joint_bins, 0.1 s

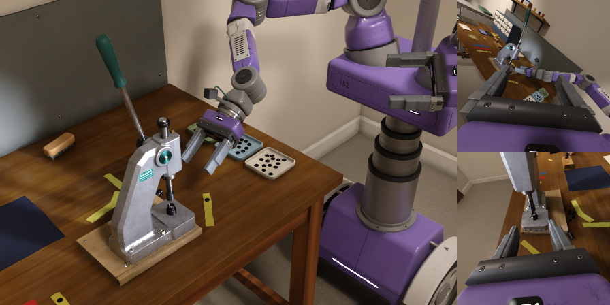R joints 34 74 54 89 28 -40 85, 704 -114 132, 86 12 -50, 14 -99 0, 60. L joints 22 14 -10 122 84 72 56, 461 199 362, 60 -79 -7, -72 -58 37, 94. Torso joints 198. Camera 1369 690 887, -56 -60 -57, -72 69 -2

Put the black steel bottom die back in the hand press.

129 127 129 131 128 127 129 163 128 128 128 128 128 128 128 255 128
